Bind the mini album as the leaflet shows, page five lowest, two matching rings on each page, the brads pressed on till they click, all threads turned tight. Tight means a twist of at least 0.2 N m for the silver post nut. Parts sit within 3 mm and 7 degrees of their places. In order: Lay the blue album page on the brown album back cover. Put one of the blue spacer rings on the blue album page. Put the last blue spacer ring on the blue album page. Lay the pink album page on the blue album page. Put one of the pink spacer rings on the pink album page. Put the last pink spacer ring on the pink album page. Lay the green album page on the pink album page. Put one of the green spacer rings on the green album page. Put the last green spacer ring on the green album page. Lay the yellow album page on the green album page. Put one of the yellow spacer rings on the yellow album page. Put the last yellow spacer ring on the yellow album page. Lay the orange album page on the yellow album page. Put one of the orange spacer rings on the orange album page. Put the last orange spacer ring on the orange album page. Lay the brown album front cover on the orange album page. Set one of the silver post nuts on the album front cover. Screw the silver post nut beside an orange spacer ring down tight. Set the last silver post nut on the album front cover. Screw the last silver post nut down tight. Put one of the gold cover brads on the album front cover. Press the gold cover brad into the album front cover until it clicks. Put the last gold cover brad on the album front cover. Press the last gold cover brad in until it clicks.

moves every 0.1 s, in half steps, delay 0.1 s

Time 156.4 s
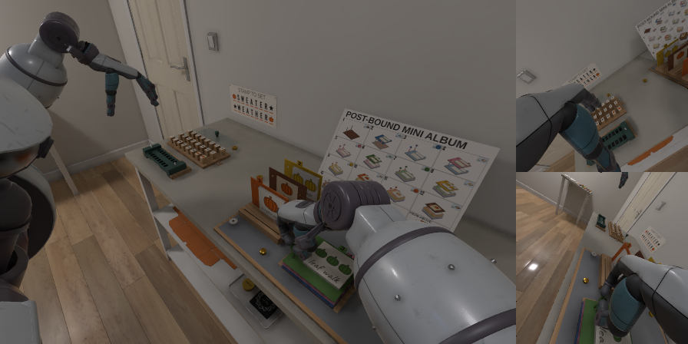C533 R519626358498600503453496588003t524540634i527571636m509555579e556575223 L396570460500600500424500436119t521514652i530370654m506370654e292589424

hold
R500518500
R500534500
R501542498
R501536498
R500520500
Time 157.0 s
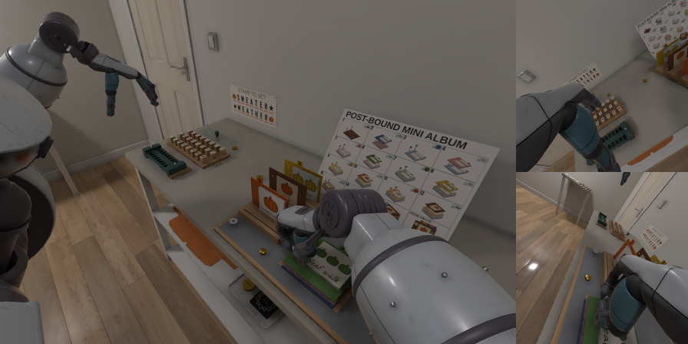C533 R519632358498600503453497588003t524540634i527571637m509555579e556578223 L396570460500600500424500436119t521514652i530370654m506370654e292589424

hold
hold
hold
Rt501507497i501494497
Rt499500500i500499500
Rt500499500i500501500
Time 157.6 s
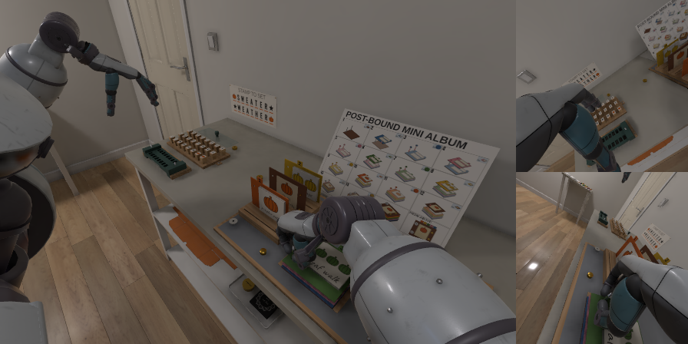C533 R519634358498600503453496588003t524540634i527571637m509555579e556579223 L396570460500600500424500436119t521514652i530370654m506370654e292589424

hold
Rt501498500i500502500
Rt500497499i499506499m500499505
Rt500496499i499507499m500500507
Rt500498499m500500507
